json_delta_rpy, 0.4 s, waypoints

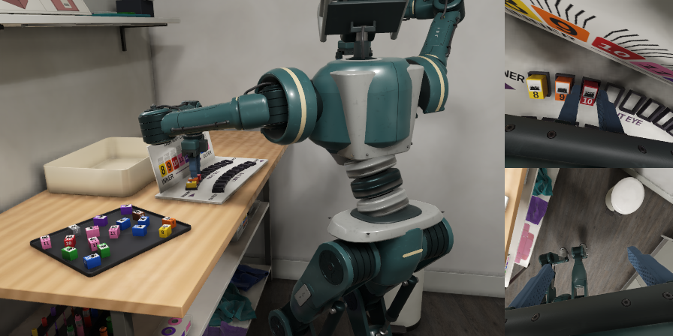R 416 -296 1136, 0 0 -100, 0 -100 0, 110. L 488 290 859, 0 0 -100, 80 -60 0, 25. Base. Camera -886 775 1314, 85 -43 -29, -46 -89 -4

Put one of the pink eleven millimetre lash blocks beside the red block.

{"left": {"position": {"x": -10.9, "y": 8.6, "z": 32.9}, "rotation": {"roll": -0.1, "pitch": 0.0, "yaw": 0.0}}}
